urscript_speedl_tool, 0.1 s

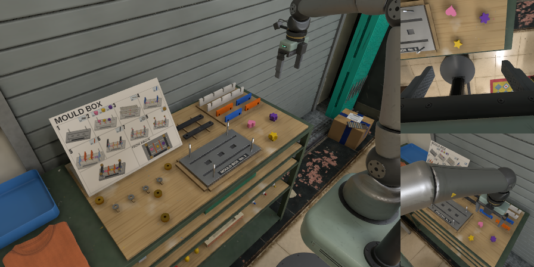R 335 482 952, 0 100 0, 76 0 64, 110. Camera 807, 0 64 77, 100 0 0

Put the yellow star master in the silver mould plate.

speedl(in_tool([-0.010, -0.019, 0.087, 0.00, 0.00, 0.00]), a=5)
rq_move(93)
